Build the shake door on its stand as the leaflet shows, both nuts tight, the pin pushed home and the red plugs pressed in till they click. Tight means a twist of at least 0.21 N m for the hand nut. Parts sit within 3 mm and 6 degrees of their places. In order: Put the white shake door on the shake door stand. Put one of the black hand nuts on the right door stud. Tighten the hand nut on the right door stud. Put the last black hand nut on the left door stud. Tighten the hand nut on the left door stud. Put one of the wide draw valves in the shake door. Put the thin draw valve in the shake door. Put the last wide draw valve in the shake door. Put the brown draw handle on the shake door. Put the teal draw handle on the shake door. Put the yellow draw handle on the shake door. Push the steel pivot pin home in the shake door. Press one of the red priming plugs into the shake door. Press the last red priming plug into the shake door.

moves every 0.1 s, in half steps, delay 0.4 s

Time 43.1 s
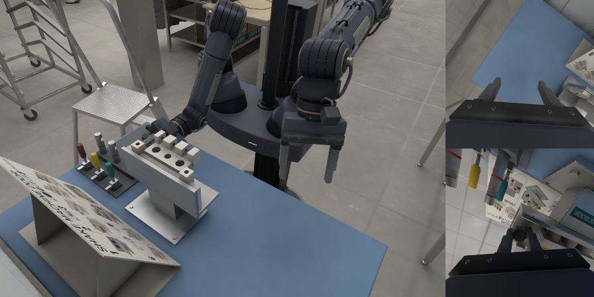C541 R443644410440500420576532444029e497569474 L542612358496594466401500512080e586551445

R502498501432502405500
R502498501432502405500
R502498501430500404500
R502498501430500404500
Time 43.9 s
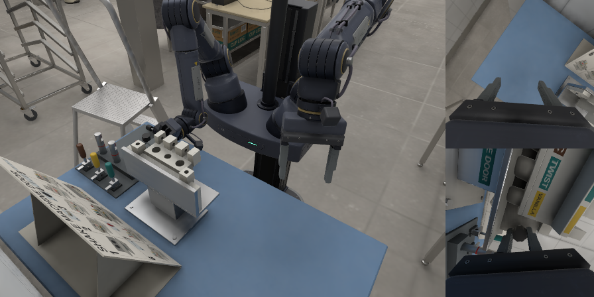C541 R442644411440500420526405481029e469569479 L542612358496594466401500512080e586551445

R503498500430500404500
R503498500432500408510
R503498500441500417506e460522515
R502498501449500429500e481510508
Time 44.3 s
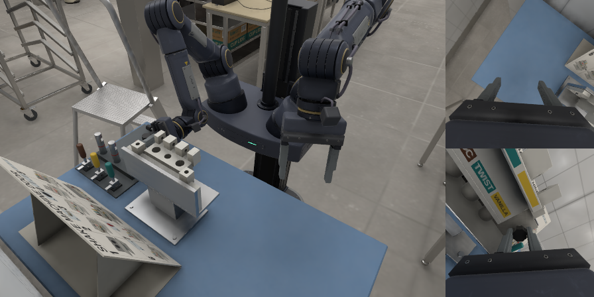C541 R442644410440500420462412529029e457573482 L542612359496594466401500512080e586551445

R502498501469500458500
hold
R500502503500500497500
hold
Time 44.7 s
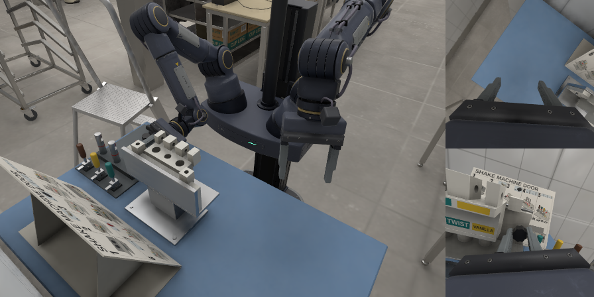C541 R442644410440500420421481559029e445579486 L542612359496594466401500512080e586551445

hold
hold
R499498502525500533500
R499498502549500567500
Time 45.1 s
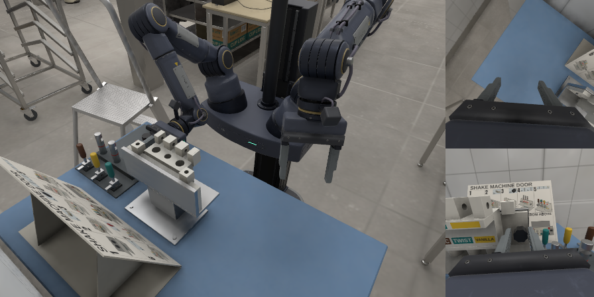C541 R443644410440500420420497560035e445579486 L542612358496594466401500512080e586551445

R502498501564500587500
R503498502568500592500
R500498503571500594500e568472482
R500498503571500594500
R500498503569500593500
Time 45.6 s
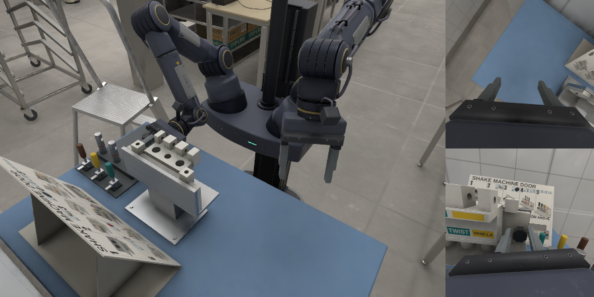C541 R442644410440500420426461555035e451575484 L542612358496594466401500512080e586551445

R500500503569500593500
R500500503569500593500
R500498503569500593500
R500498503569500593500e575494483
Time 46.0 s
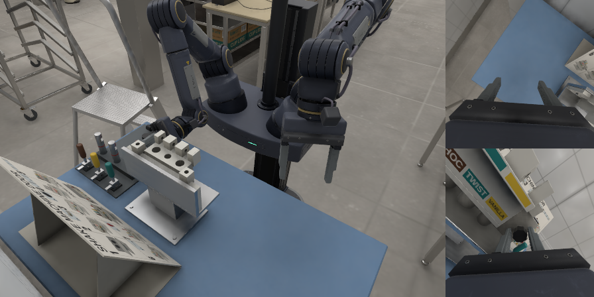C541 R443644410440500420466409525035e462571481 L542612358496594466401500512080e586551445

R500498503569500593500
R500498503569500593500
R498498503571500594500
R499498502571500594500
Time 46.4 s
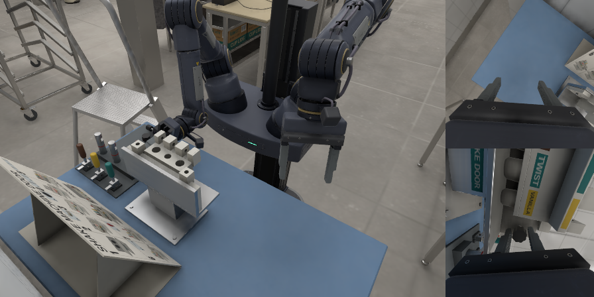C541 R443644410440500420538412471035e479568477 L542612358496594466401500512080e586551445

R500498503570500596500e590520482
R500500503569500593500
R500500503568500592500
R500498503569500593500e595542486
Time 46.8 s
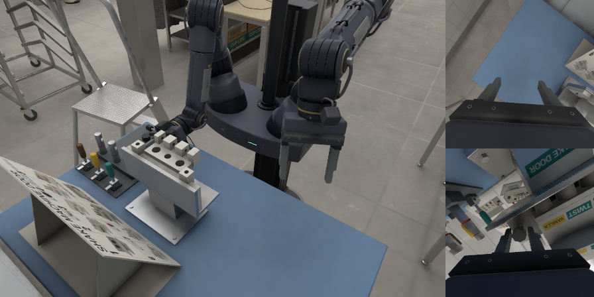C541 R443644410440500420575466444035e490568475 L542612358496594466401500512080e586551445

R499498504568500592500
R500498503571500594500
R499500504571500594500e595572493
R500498503569500593500
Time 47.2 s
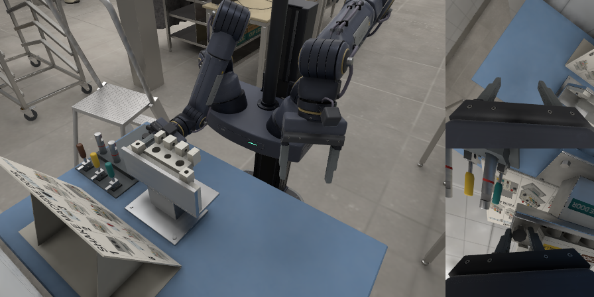C541 R443644410440500420566556451035e513575471 L542612358496594466401500512080e586551445

R499498504569500593485
R500498503569500593500e581600501
R499498504566500591500
R500498503559500580500e536560503
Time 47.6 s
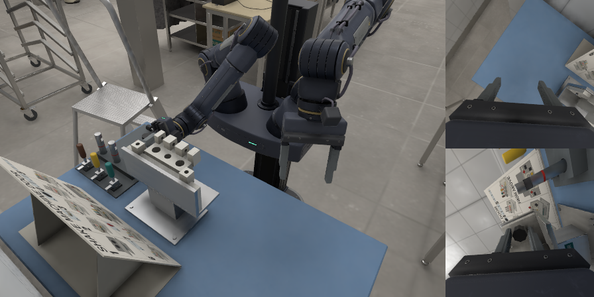C541 R443644410440501420511599493035e533589470 L542612358496594466401500512080e586551445

R500496503544500563500e510518500
R500496503504500508500
R500496503465500454500
R499496502438500420500
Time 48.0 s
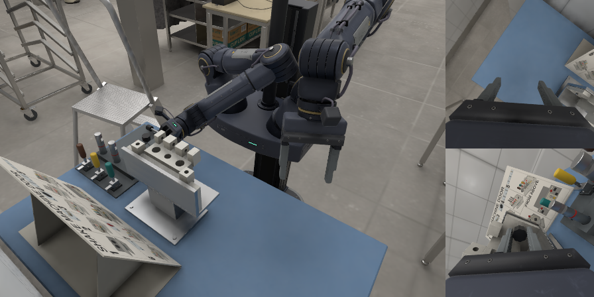C541 R443644410440501420456583534029e544605470 L542612358496594466401500512080e586551445

R499498502430500409500
R499498502429500406500
R499498502429500406500e409424505
R499498502431502407500e421444506
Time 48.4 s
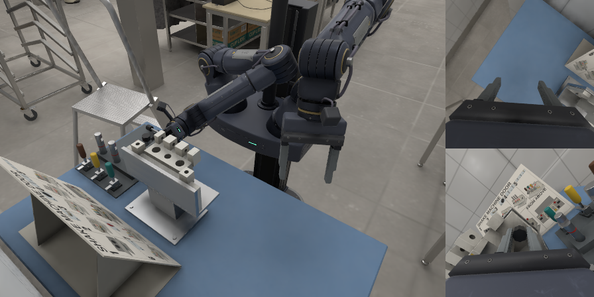C541 R443644410440501420447575540029e542601470 L542612358496594466401500512080e586551445

R500498503428502404500
R502498501429502406500e413454510
R502498501429502406500
R502498501432502408500
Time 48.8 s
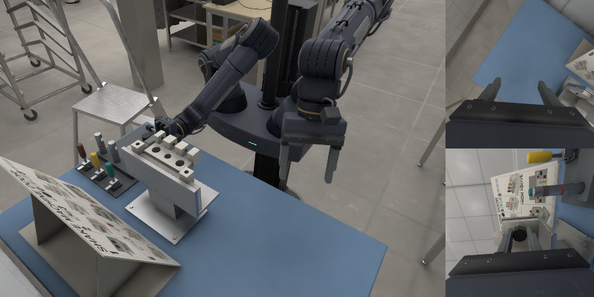C541 R443644410441500420516598489029e520579470 L542612358496594466401500512080e586551445

R502498501432502408500
R502498501431502407500
R502498501431502407500e423490513
R502498501429502406500
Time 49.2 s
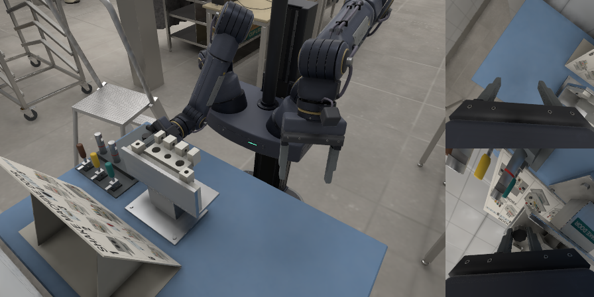C541 R442644410441500420570550449029e501570473 L542612358496594466401500512080e586551445

R502498501432502408500
R502498501430502404500
R502498501430502404500
R503498500431502407500
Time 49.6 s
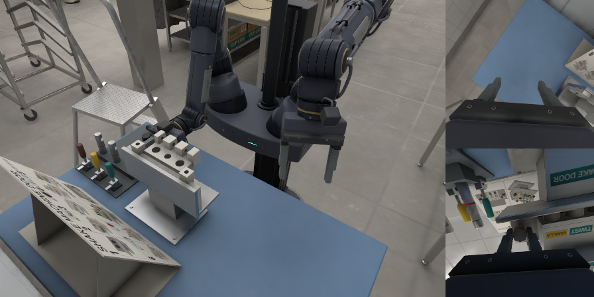C541 R442644410441500420577470443029e484568476 L542612358496594466401500512080e586551445

R503498500432502405500
R503498500432500408500e444514517
R503498500431500407500
R503498500430500404500
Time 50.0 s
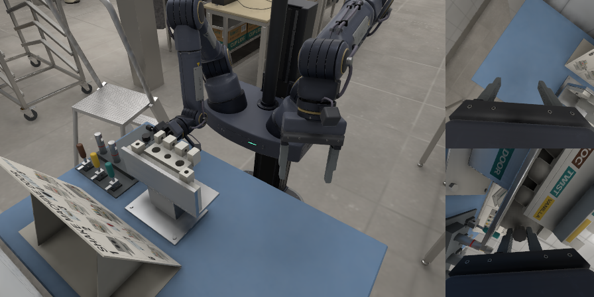C541 R442644410440500420533409476029e469569479 L542612358496594466401500512080e586551445

R503498500430500404500
R503498500431500407500
R503498500431500407500
R503496500437500415500e461522510
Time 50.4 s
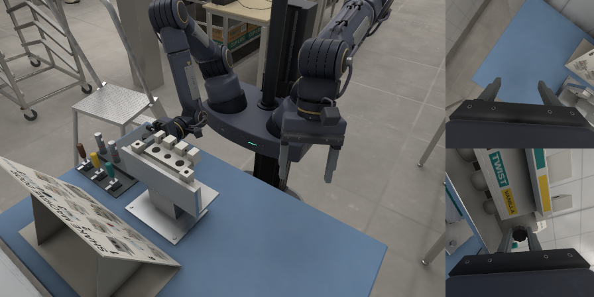C541 R442644410440500420477404517029e460572482 L542612359496594466401500512080e586551445

R503496500447500428500e483510505
R503498500466500456500
R502502501486498482500
hold
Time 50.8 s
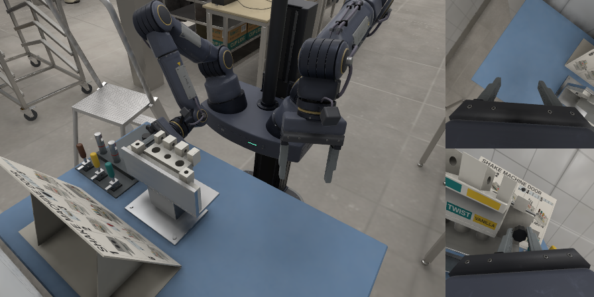C541 R442644410440500420425464556029e446578486 L542612359496594466401500512080e586551445

hold
R502498501500500500500
hold
hold
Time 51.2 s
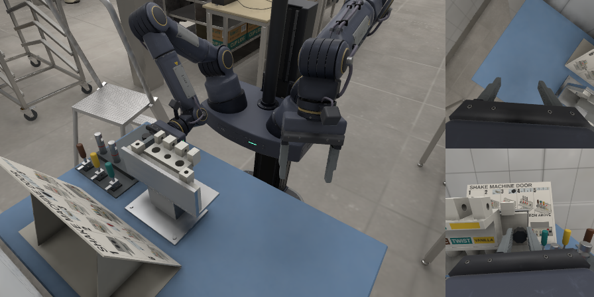C541 R442643410440500420420495560029e445578486 L542612359496594466401500512080e586551445

hold
R502498501500500500510
hold
hold
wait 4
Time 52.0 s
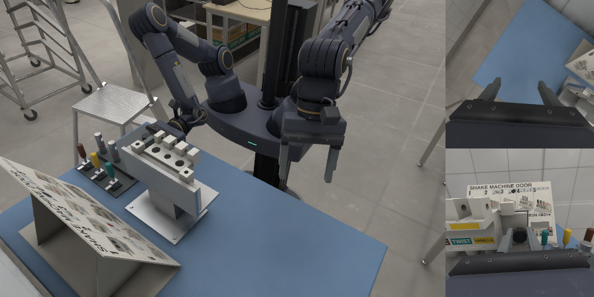C541 R442643410440500420420496560029e445578486 L542612359496594466401500512080e586551445

hold
R512502517498500499500
R524504534500500497500
R537504553503498500500
R540500559509498505500
R526498554527498511500
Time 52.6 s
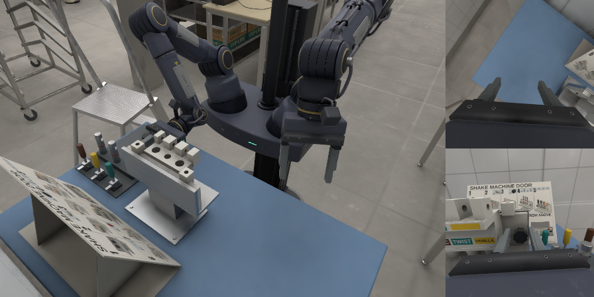C541 R443643411440500420420496560039e445578486 L542612358496594466401500512080e586551445

R509498543545496518500
R497498536554494522500
R494500533558492523500
R491498534563492524500
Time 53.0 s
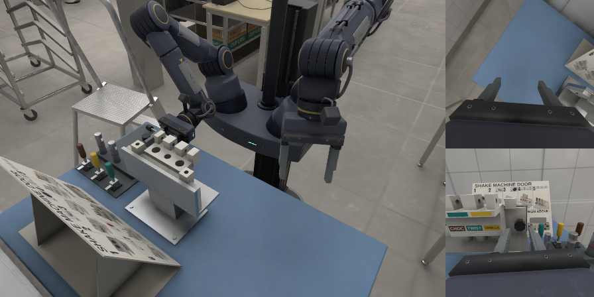C541 R450644422441505420420488558039e447575488 L542612358496594466401500512080e586551445

R491498534561494523500
R491496537561494523500
R491496537559492522500
R491496537561492523500
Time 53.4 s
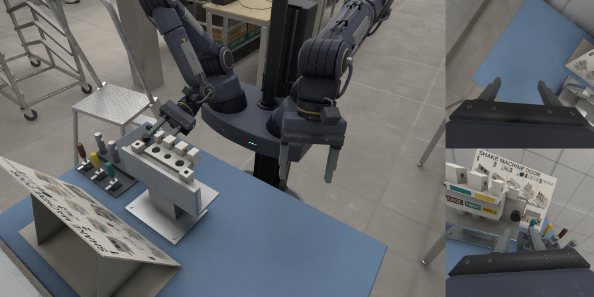C541 R449644428442528424422454543039e453562504 L542612359496594466401500512080e586551445

R491496537560492524500
R490496538560492524500
R487496538559492522507
R489500537558484518500
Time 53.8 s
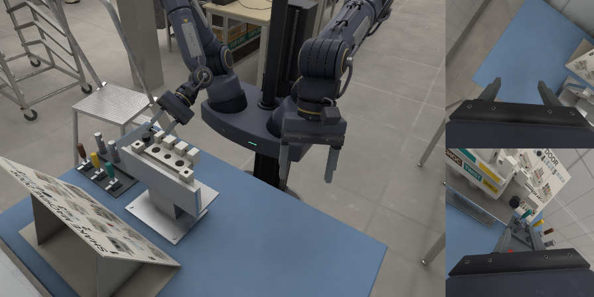C541 R447643436439549438430430513039e460554517 L542612359496594466401500512080e586551445

R488508534553476511500
R484518530544466502500
R483524528541458494500
R483530528538452487500
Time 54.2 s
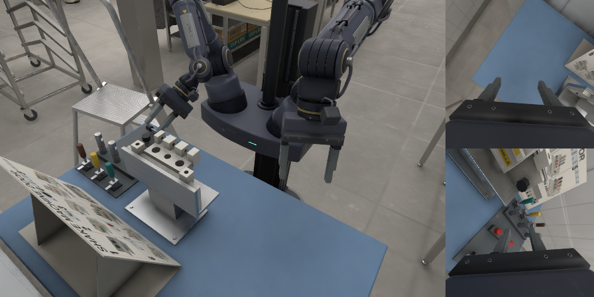C541 R445643442435560454441422482039e463552520 L542612358496594466401500512080e586551445

R485530526538450484500
R485530526535450485500
R485528526536448483500
R486528527536450483500
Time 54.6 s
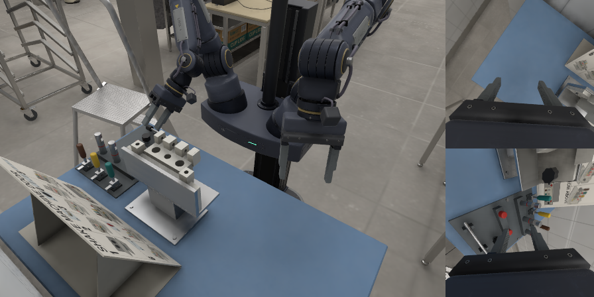C541 R442647448446574460451434443046e463552527 L542612359496594466401500512080e586551445

R486528527535450485500
R485530529536450483500
R485530532536450483500
R484528533536448483500e448528479
